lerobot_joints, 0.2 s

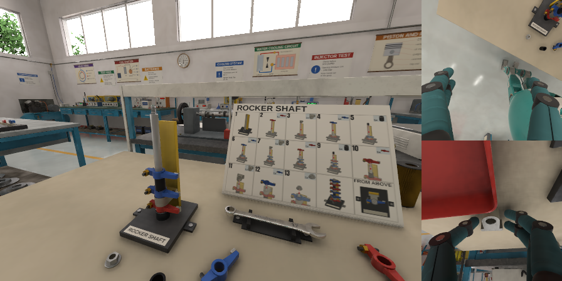R joints 35 82 -62 26 142 -48 -135, 355 -833 23, 42 -17 -89, 35 94 -1, 44, tips 0 -31 145, 12 30 147, -12 30 147. L joints 90 115 -54 126 -58 102 -42, 271 381 344, 0 1 -100, 16 -99 -1, 126, tips 0 75 145, 12 -74 147, -12 -74 147. Torso joints 480. Base. Head 5 15. Camera 201 8 283, 96 8 -26, 9 -100 0
{"right_j1.pos": 34.5, "right_j2.pos": 82.0, "right_j3.pos": -62.3, "right_j4.pos": 25.8, "right_j5.pos": 142.5, "right_j6.pos": -47.7, "right_j7.pos": -135.4, "right_grip.pos": 35, "right_thumb_x.pos": 0.0, "right_thumb_y.pos": -31.0, "right_thumb_z.pos": 145.1, "right_index_x.pos": 11.5, "right_index_y.pos": 29.7, "right_index_z.pos": 146.6, "right_middle_x.pos": -11.5, "right_middle_y.pos": 29.7, "right_middle_z.pos": 146.7, "left_j1.pos": 90.5, "left_j2.pos": 114.7, "left_j3.pos": -54.3, "left_j4.pos": 126.0, "left_j5.pos": -58.3, "left_j6.pos": 101.6, "left_j7.pos": -42.0, "left_grip.pos": 100, "left_thumb_x.pos": 0.0, "left_thumb_y.pos": 75.1, "left_thumb_z.pos": 145.4, "left_index_x.pos": 11.5, "left_index_y.pos": -74.0, "left_index_z.pos": 146.6, "left_middle_x.pos": -11.5, "left_middle_y.pos": -74.0, "left_middle_z.pos": 146.6, "t1.pos": 479.7, "forward.pos": 0.0, "left.pos": 0.0, "turn_left.pos": 0.0, "pan.pos": 4.9, "tilt.pos": 14.9}

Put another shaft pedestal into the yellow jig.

{"right_j1.pos": 34.7, "right_j2.pos": 81.5, "right_j3.pos": -62.2, "right_j4.pos": 24.9, "right_j5.pos": 142.4, "right_j6.pos": -47.9, "right_j7.pos": -135.7, "right_grip.pos": 35, "right_thumb_x.pos": 0.0, "right_thumb_y.pos": -30.8, "right_thumb_z.pos": 145.1, "right_index_x.pos": 11.5, "right_index_y.pos": 30.1, "right_index_z.pos": 146.2, "right_middle_x.pos": -11.5, "right_middle_y.pos": 29.6, "right_middle_z.pos": 146.7, "left_j1.pos": 90.5, "left_j2.pos": 114.6, "left_j3.pos": -54.3, "left_j4.pos": 126.0, "left_j5.pos": -58.3, "left_j6.pos": 101.6, "left_j7.pos": -42.0, "left_grip.pos": 100, "left_thumb_x.pos": 0.0, "left_thumb_y.pos": 75.1, "left_thumb_z.pos": 145.4, "left_index_x.pos": 11.5, "left_index_y.pos": -74.0, "left_index_z.pos": 146.6, "left_middle_x.pos": -11.5, "left_middle_y.pos": -74.0, "left_middle_z.pos": 146.6, "t1.pos": 479.8, "forward.pos": 0.0, "left.pos": 0.1, "turn_left.pos": 0.0, "pan.pos": 4.9, "tilt.pos": 14.9}
